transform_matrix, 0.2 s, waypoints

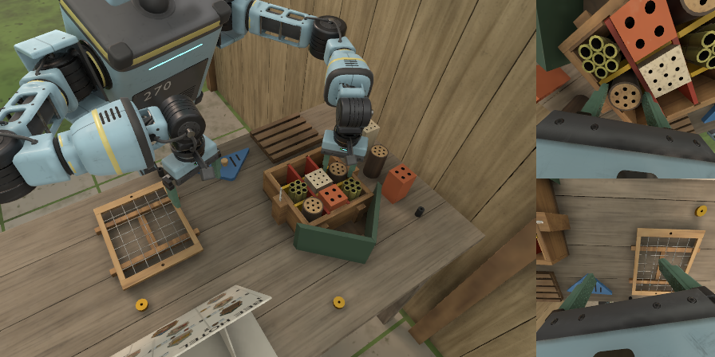R 437 -182 1000, 0 0 -100, 0 -100 0, 110. L 606 170 908, 0 1 -100, -88 -48 0, 59. Base. Camera 891 -446 1651, -42 47 -77, 73 68 2
right matrix: 1.000 0.000 -0.003 0.437 0.000 -1.000 0.000 -0.182 -0.003 0.000 -1.000 1.000; gripper: 0.110
left matrix: 0.477 -0.879 -0.001 0.606 -0.879 -0.477 0.009 0.170 -0.008 -0.003 -1.000 0.908; gripper: 0.059
base: 0.000 0.000 0.000

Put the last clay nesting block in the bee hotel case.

right matrix: 1.000 0.000 -0.003 0.437 0.000 -1.000 0.000 -0.183 -0.003 0.000 -1.000 1.000
left matrix: 0.507 -0.862 0.014 0.608 -0.862 -0.507 -0.009 0.171 0.015 -0.007 -1.000 0.937; gripper: 0.062
